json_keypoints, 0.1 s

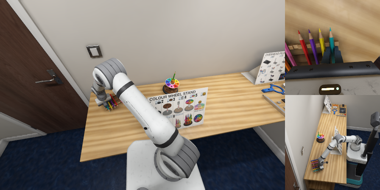R 501 414 24, 0 0 -100, -51 86 0, 10. Base. Camera -1 145 784, 62 -4 -78, -7 -100 0
{"arm": {"points": [500.5, 414.2, 143.6, 508.2, 401.1, 23.6, 492.9, 426.9, 23.6]}, "base": [0.0, 0.0, 0.000]}

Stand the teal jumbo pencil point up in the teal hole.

{"arm": {"points": [500.4, 414.1, 149.0, 505.7, 405.5, 29.0, 495.5, 422.6, 29.0]}, "base": [0.1, 0.0, 0.000]}
